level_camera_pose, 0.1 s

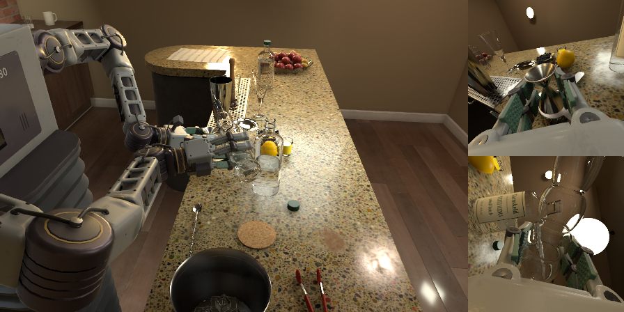R 25 457 768, 95 -3 30, 10 -91 -41, 60. L -80 560 1010, 87 25 43, 44 1 -90, 38. Camera 644, 1 53 85, 100 -1 0
R506614442595497530510409459060 L480640502587525543544501410038

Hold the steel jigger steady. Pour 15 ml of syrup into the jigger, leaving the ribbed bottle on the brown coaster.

R507612439596499529515417446050 L480640507585524547548501412030
